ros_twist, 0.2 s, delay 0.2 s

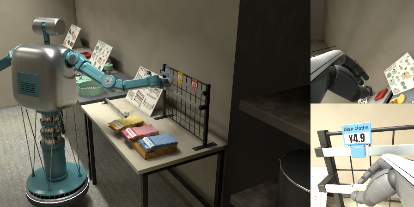R 300 -770 276, 64 43 -64, 67 -72 18, 10, tips 16 28 125, 15 62 125, 6 45 63. L 448 476 331, 82 0 -58, -58 1 -82, 13, tips 15 -33 124, 22 -61 126, 4 -61 125. Base. Camera -1660 -1629 1005, 84 40 -37, 43 -90 0

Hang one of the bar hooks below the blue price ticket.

right_twist: {linear: {x: -0.025, y: 0.016, z: 0.062}, angular: {x: -0.41, y: -0.52, z: 0.00}}
right_gripper: {position: 0.010}
right_thumb: {thumb_x: 0.000, thumb_y: 0.000, thumb_z: 0.000}
right_index: {index_x: 0.000, index_y: 0.000, index_z: 0.000}
right_middle: {middle_x: 0.000, middle_y: 0.000, middle_z: 0.000}
left_twist: {linear: {x: 0.000, y: 0.000, z: 0.000}, angular: {x: 0.00, y: 0.00, z: 0.00}}
left_gripper: {position: 0.013}
left_thumb: {thumb_x: 0.000, thumb_y: 0.000, thumb_z: 0.000}
left_index: {index_x: 0.000, index_y: 0.000, index_z: 0.000}
left_middle: {middle_x: 0.000, middle_y: 0.000, middle_z: 0.000}
cmd_vel: {linear: {x: 0.000, y: 0.000}, angular: {z: 0.00}}
